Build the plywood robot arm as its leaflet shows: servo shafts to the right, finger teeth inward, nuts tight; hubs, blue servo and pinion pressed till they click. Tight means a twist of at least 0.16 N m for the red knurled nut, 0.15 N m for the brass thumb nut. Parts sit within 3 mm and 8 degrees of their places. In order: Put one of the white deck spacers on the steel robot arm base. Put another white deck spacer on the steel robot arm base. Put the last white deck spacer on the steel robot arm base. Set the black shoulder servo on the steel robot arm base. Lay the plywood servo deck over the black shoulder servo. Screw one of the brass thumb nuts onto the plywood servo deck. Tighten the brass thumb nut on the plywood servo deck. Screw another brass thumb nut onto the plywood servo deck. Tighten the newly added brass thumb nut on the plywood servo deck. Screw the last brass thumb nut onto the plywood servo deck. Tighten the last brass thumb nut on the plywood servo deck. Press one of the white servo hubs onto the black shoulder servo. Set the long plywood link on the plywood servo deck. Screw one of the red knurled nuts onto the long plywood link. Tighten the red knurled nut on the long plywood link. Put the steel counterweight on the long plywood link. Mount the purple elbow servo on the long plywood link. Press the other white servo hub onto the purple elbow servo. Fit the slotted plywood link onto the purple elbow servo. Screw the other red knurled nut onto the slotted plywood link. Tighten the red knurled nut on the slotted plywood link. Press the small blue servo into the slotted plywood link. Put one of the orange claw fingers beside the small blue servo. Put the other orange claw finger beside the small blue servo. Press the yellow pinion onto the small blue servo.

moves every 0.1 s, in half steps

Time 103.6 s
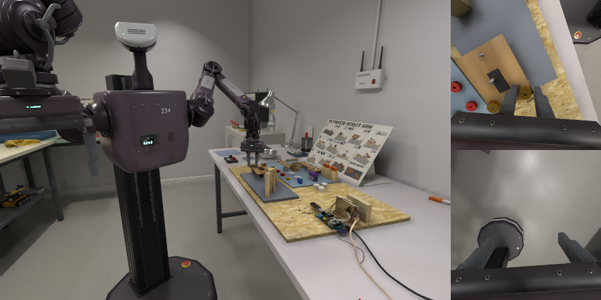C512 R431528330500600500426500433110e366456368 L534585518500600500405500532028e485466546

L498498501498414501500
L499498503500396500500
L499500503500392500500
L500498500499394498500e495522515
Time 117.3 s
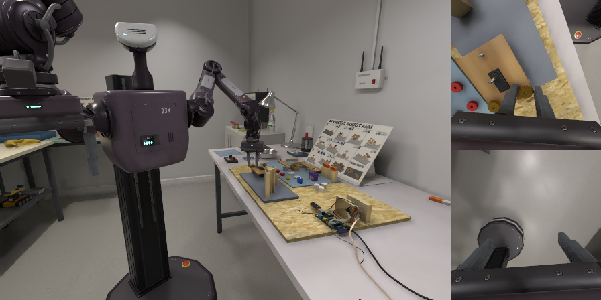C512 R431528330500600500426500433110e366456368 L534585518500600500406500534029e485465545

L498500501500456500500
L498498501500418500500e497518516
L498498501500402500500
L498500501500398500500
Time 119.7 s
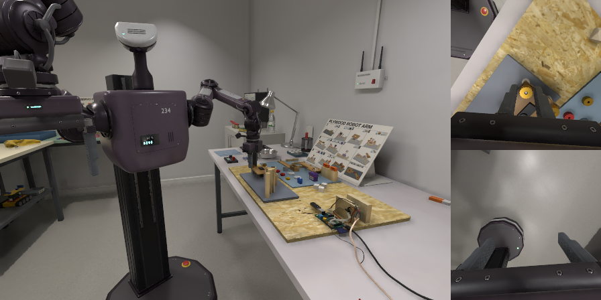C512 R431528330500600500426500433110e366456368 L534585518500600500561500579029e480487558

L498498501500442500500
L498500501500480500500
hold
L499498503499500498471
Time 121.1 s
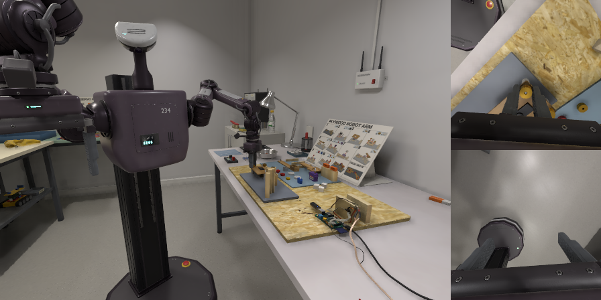C512 R431528330500600500426500433110e366456368 L534585518501600500566500575021e479486558

L498500501501602502500e507488495
L498500501501604502500
L498500501500604500500
L498500501500602500500
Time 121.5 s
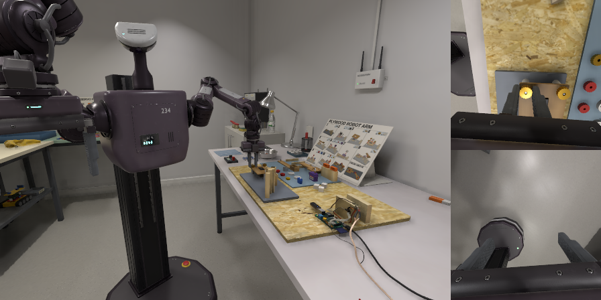C512 R431528330500600500426500433110e366456368 L534585518500600500600500507021e480483557

L498500501500602500500e504488494
L498500501500604500500
L498500501500604500500
L498500501500604500500
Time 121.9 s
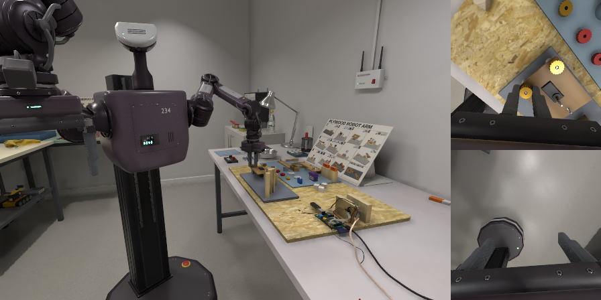C512 R431528330500600500426500433110e366456368 L534585518500600500576500434021e481479555

L498500501500604500500e504486492
L498500501500602500500
L498500501500602500500
L498500501500602500500
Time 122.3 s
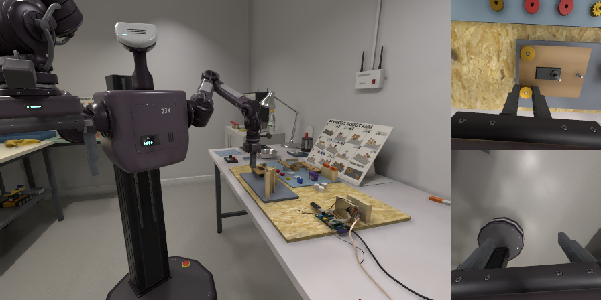C512 R431528330500600500426500433110e366456368 L535585518500600500507500400021e482475553

L498500501500604500500e505486492
L498500501500604500500
L498500501500604500500
L498500501500604500500e507484489
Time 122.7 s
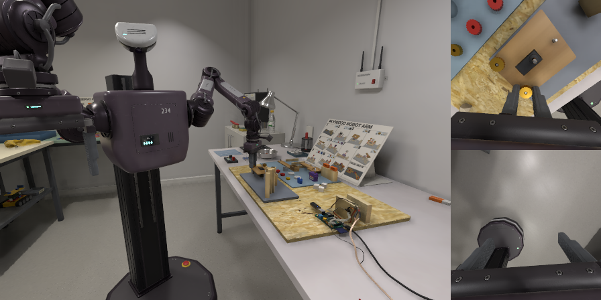C512 R431528330500600500426500433110e366456368 L534585518500600500435500424021e483471550

L498500501500596500500
L498498501500560500500
L498498501500522500500
hold
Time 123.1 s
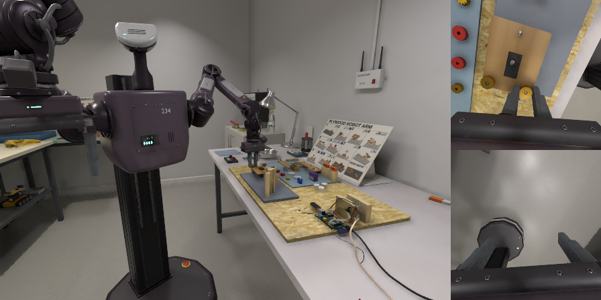C512 R431528330500600500426500433110e366456368 L534585518500600500408500461021e484469549

hold
L498498501499546498500
L498498501499584498500
L498498501500562500500e504494494
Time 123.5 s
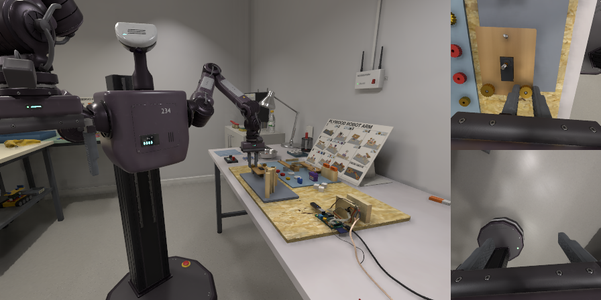C512 R431528330500600500426500433110e366456368 L534585518501600500400501492021e484467547

hold
hold
hold
L498498501500546500500
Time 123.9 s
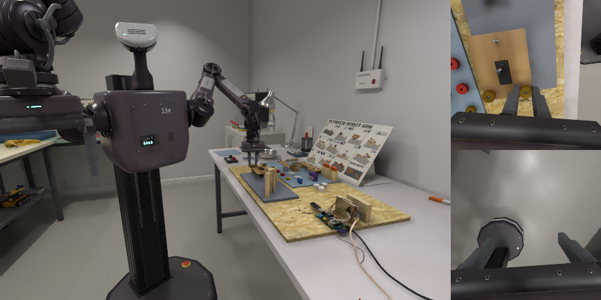C512 R431528330500600500426500433110e366456368 L534585518500600500400500501021e484468547

L498498501500584500500
L498500501500562500500
L498500501500522500500
hold
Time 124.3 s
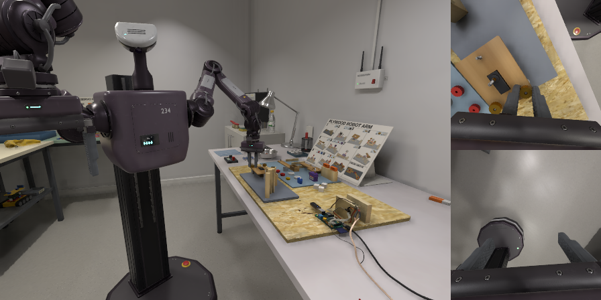C512 R431528330500600500426500433110e366456368 L534585518500600500409500541021e485465545

L498498501500502500500
hold
L498498501500502500510
hold
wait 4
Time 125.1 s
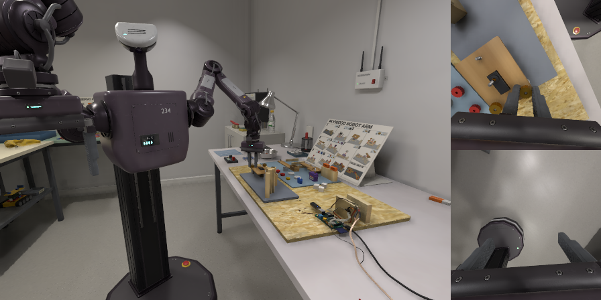C512 R431528330500600500426500433110e366456368 L534585518500600500409500541021e485465545

hold
hold
L498496501
L499478503500498500500e482500504
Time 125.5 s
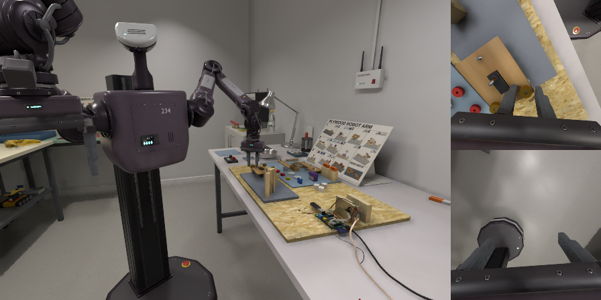C512 R431528330500600500426500433110e366456368 L534584518500600500409500542031e485465545

L501458504500488500500e464522524
L510458509500456500500e465562551
L520468514499422498503e482588557
L528482518500406500500e504568539
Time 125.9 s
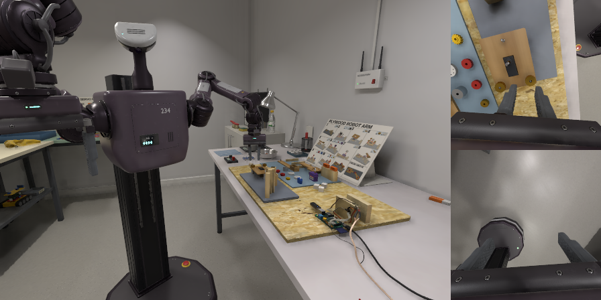C512 R431528330500600500426500433110e366456368 L538576520501600500400501501031e478476554

L528492520501400502500e517526513
L528496518501400502500e520504501
L526496518500402500500e518508502
L526496518499402498500e516514503
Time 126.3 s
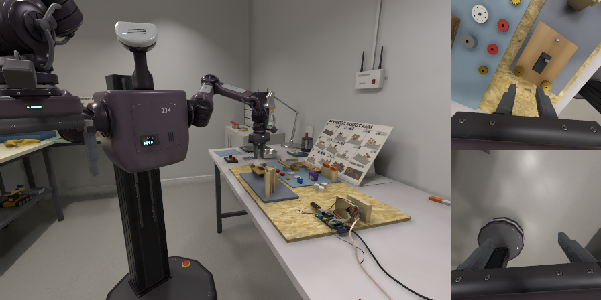C512 R431528330500600500426500433110e366456368 L544575524500600500427500432034e481481556

L526498518499400498500e517518505
L526498520500400500500e517506500
L526500518500400500500e521492493
L528502518502400499500e522502496
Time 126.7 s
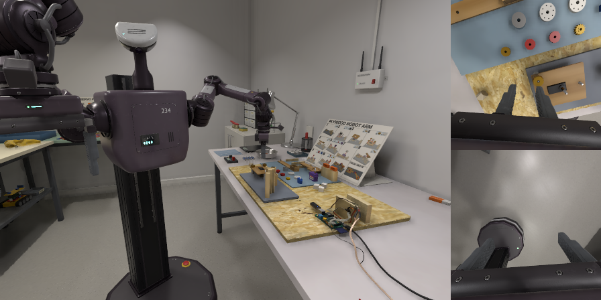C512 R431528330500600500426500433110e366456368 L550575528500600500494500400034e485482556

L526502518502400499500e522500496
L526502518500400500500e521496494
L526504518500402500500
L526506518500402500500
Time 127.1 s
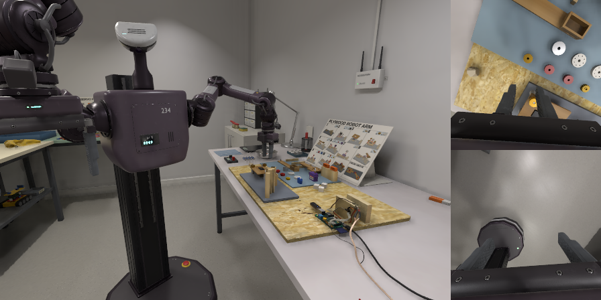C512 R431528330500600500426500433110e366456368 L556577532499600500565500424034e490483555

L526506518499400498500e518508498
L526506518501400497500e522494490
L526508518502400499500e525502493
L525508516500404500500e524510496
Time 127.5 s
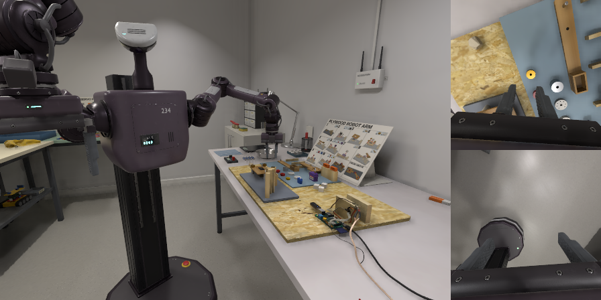C512 R431528330500600500426500433110e366456368 L563579537500600500599500489034e494484554

L523508515500414500500e521500493
L512504509500448500500
hold
L496498501499498498500
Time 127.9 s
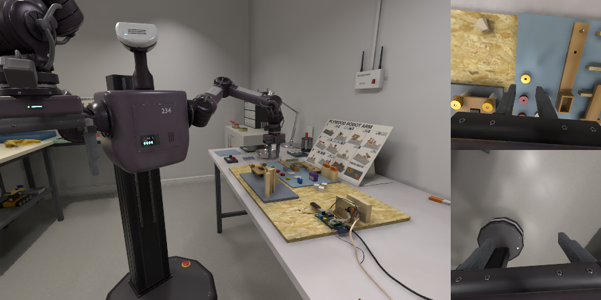C512 R431528330500600500426500433110e366456368 L565580538500600500598500521034e497484553

hold
L498498501
L500500500
L498518501
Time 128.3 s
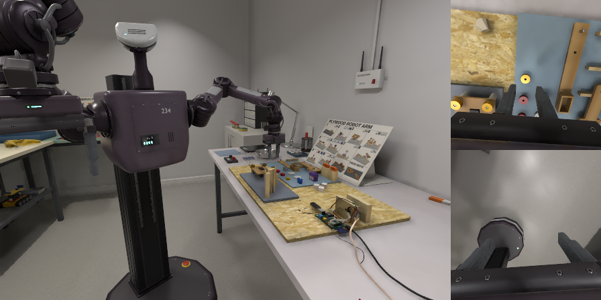C512 R431528330500600500426500433110e366456368 L565580538500600500598500521034e497484553

L498538501
L497552499
L497556499
L498546501
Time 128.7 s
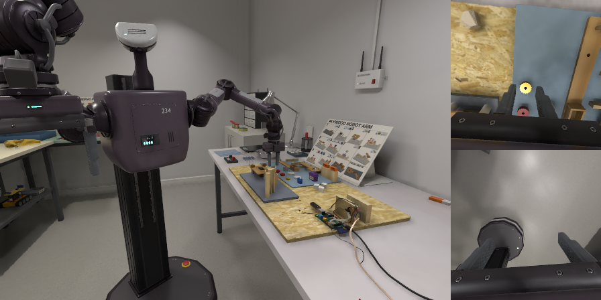C512 R431528330500600500426500433110e366456368 L565592538500600500598500521034e500487553

L497532499
L497514499
hold
hold
L498498501500500500466
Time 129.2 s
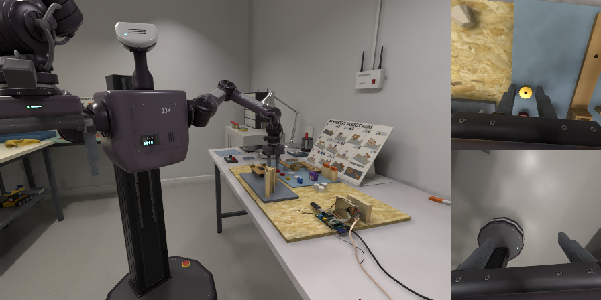C512 R431528330500600500426500433110e366456368 L565595538500600500598500521034e502489553

hold
hold
hold
hold
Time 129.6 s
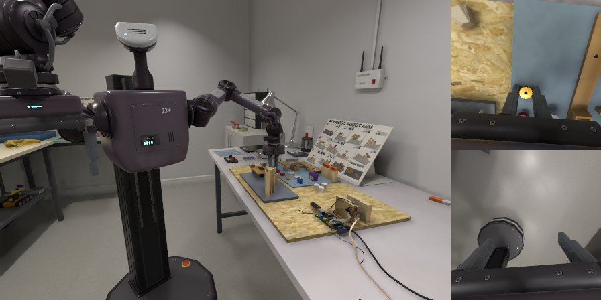C512 R431528330500600500426500433110e366456368 L565595538500600500598500521021e502489553

hold
hold
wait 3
L497478497500498500500
L494456489500490500500
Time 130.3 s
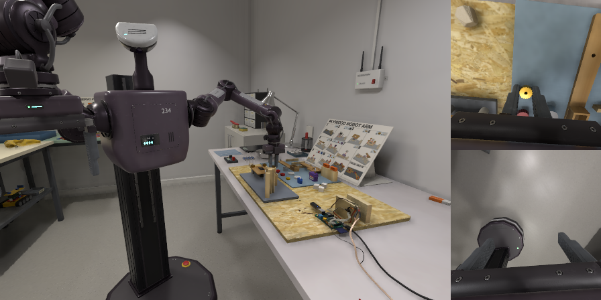C512 R431528330500600500426500433110e366456368 L565592538500600500597500523021e501488553

L483440470500470500500
L470430447500448500500
L463432428500430500500e479482501
L459442415500418500500e488470491
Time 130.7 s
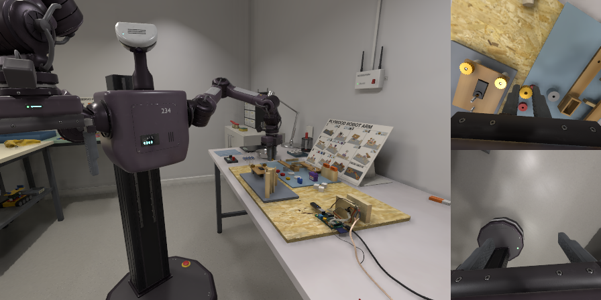C512 R431528330500600500426500433110e366456368 L559578525501600500579499562021e496485554

L455458410498412501500e498486494
L454476413498412501500e509498495
L459502417498418501500e522486486
L461526423498424501500e534490481
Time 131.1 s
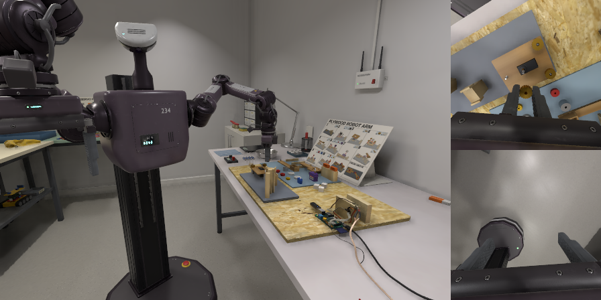C512 R431528330500600500426500433110e366456368 L550575506500600501526499597021e497481552

L468534441498442501500
L480532463498462501500
L489518483498482501500
L494506496
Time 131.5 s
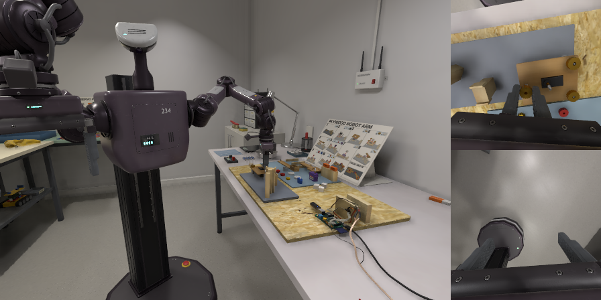C512 R431528330500600500426500433110e366456368 L547581499500600500502500600021e503483551

hold
hold
hold
L498500501
L498502501
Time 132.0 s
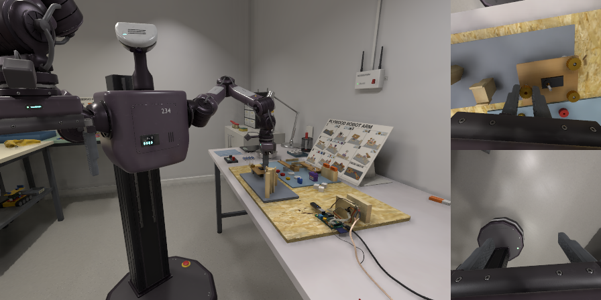C512 R431528330500600500426500433110e366456368 L547581499500600500502500600021e503484551

L498502501
L498502501
L498504501
L498504501
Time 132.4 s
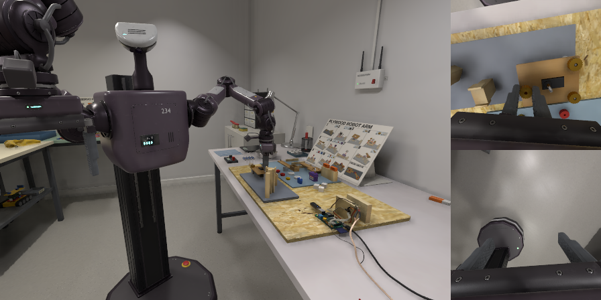C512 R431528330500600500426500433110e366456368 L547582499500600500502500600021e503484551

L498506501
L498508501
L498510501
L498510501
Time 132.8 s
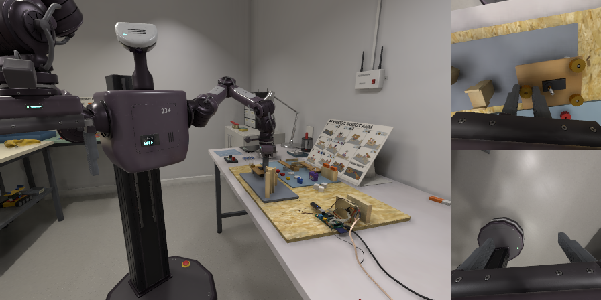C512 R431528330500600500426500433110e366456368 L547585499500600500502500600021e504484551

L498508501
L498498501
hold
hold
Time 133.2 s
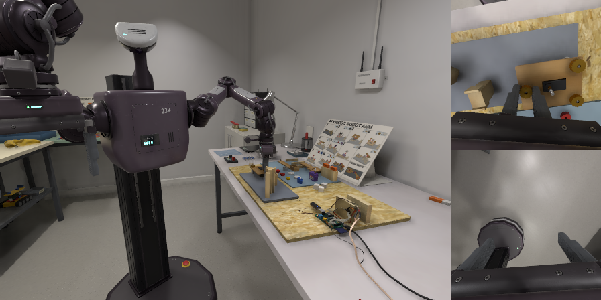C512 R431528330500600500426500433110e366456368 L547585499500600500502500600021e504484551

hold
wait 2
L498498501500544500500
L498498501500590500500
L498498501500606500500
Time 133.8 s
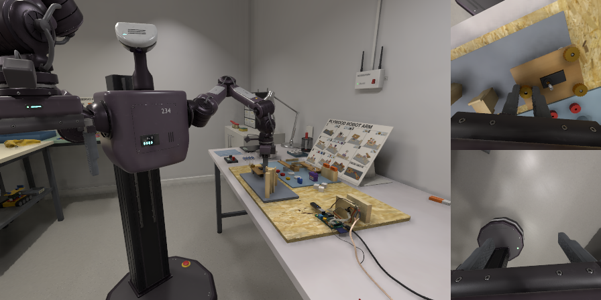C512 R431528330500600500426500433110e366456368 L547585499500600500535500594021e504483550

L498498501500606500500
L498498501500606500500
L498498501500608500500
L498498501500608500500
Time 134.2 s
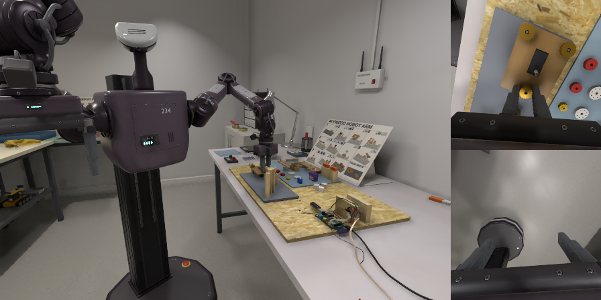C512 R431528330500600500426500433110e366456368 L547585499500600500592500539021e504479548

L498500501500606500500
L498500501500606500500
L498500501500608500500e504492492
L498500501500608500500
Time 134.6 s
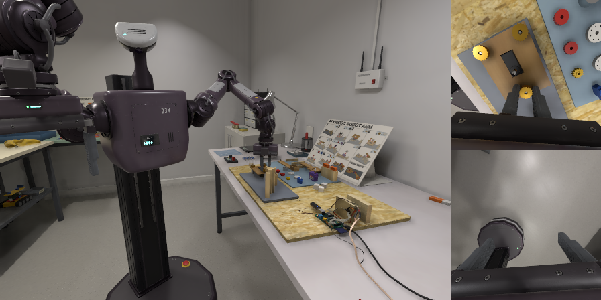C512 R431528330500600500426500433110e366456368 L547585499500600500591500459021e504476546

L498500501500608500500
L498500501500608500500
L498500501500606500500
L498500501500608500500
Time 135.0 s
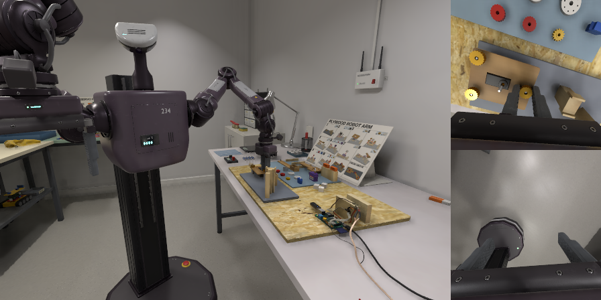C512 R431528330500600500426500433110e366456368 L547585499500600500533500406021e504473544

L498500501500608500500
L500500500500606500500
L500500500500606500500
L500500500500608500500
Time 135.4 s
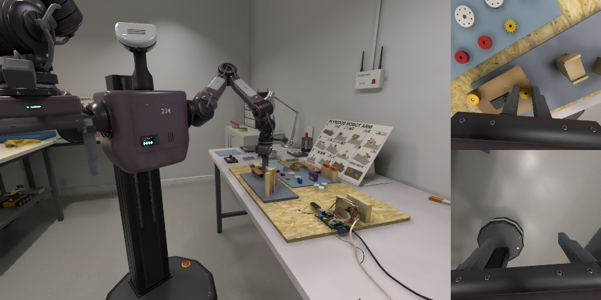C512 R431528330500600500426500433110e366456368 L547585499500600500454500411021e505469540

L500500500500608500500
L498500501500608500500
L498500501500608500500
L498500501500608500500
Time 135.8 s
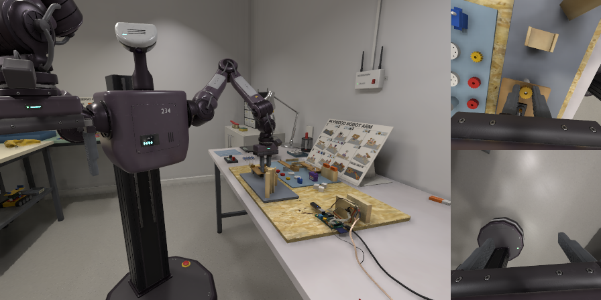C512 R431528330500600500426500433110e366456368 L547585499500600500403500474021e505465536

L498500501500606500500e503492490
L498500501500606500500e502506506
L498500501500600500510
L498500501500564500507
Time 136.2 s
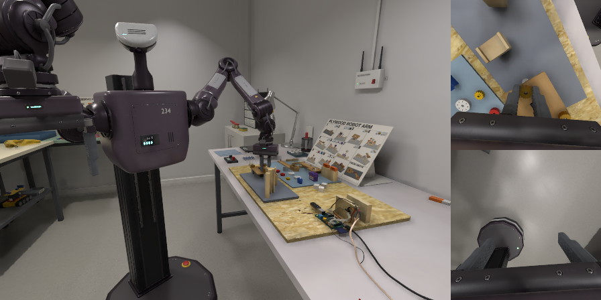C512 R431528330500600500426500433110e366456369 L547585499500600500414500550021e505463535

hold
hold
L498500501500492500500
L498498501500454500500
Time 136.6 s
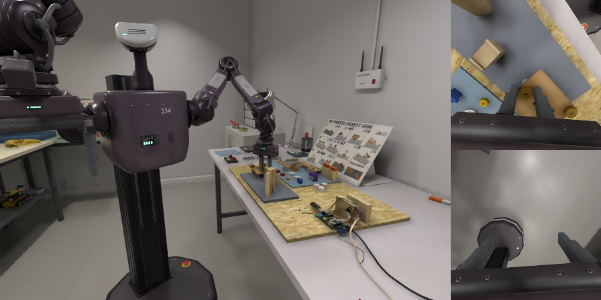C512 R431528330500600500426500433110e366456369 L547585499500600500418500557028e505463535

L498498501499414498500
L498498501499396498500
L498498501500394500500
L501498502500394500500
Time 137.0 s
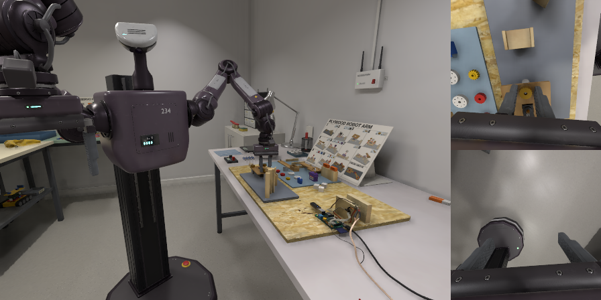C512 R431528330500600500426500433110e366456369 L547585499500600500401500488028e505467539

L498500501500392500500
L498500501500392500500
L498498501499392498500
L498498501499392498500
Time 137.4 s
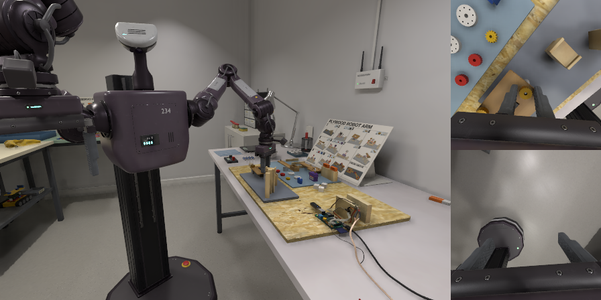C512 R431528330500600500426500433110e366456368 L547585499500600500441500419028e504471542

L498498501500392500500
L499498503500394500500
L498498501500394500500
L498498501500392500500
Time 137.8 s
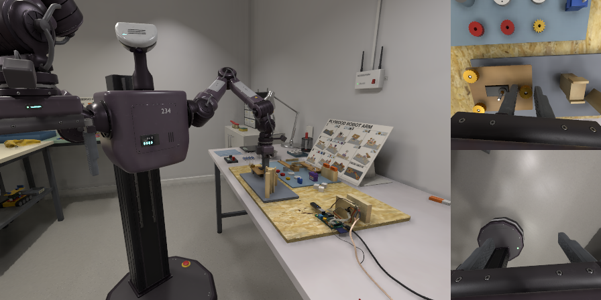C512 R431528330500600500426500433110e366456368 L547585499500600500518500402028e504474545

L498498501500392500500
L498498501500394500500e503524514
L498500501500394500500
L500500500500392500500
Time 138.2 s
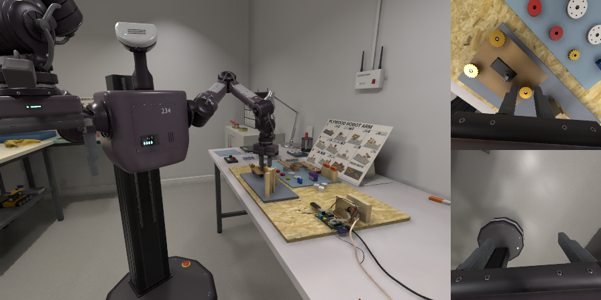C512 R431528330500600500426500433110e366456368 L547585499500600500584500446028e504479548

L498498501500392500500
L498498501500392500500
L496498501500394500500
L498498501500392500500
